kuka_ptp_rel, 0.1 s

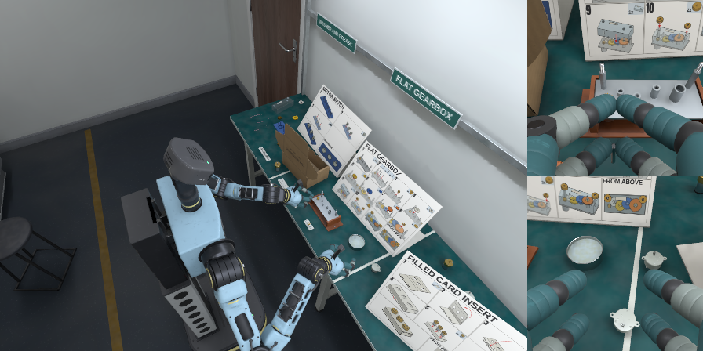R joints -9 51 8 135 39 -64 112, 498 -290 154, 79 14 -60, 17 -98 0, 39, tips 19 -28 131, 19 28 131, -19 28 131, -19 -28 131. L joints 24 10 -47 115 -16 -86 137, 534 37 116, 82 0 -58, 0 -100 0, 0, tips 19 8 131, 19 -7 131, -19 -10 131, -19 8 131. Torso joints 662. Base. Camera 52 -655 1259, 24 60 -76, 91 -42 -4

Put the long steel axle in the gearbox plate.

R: GRIP(39.5)
L: PTP_REL {A1 1.44, A2 -0.62, A3 0.51, A4 -3.52, A5 -0.32, A6 3.14, A7 0.24}
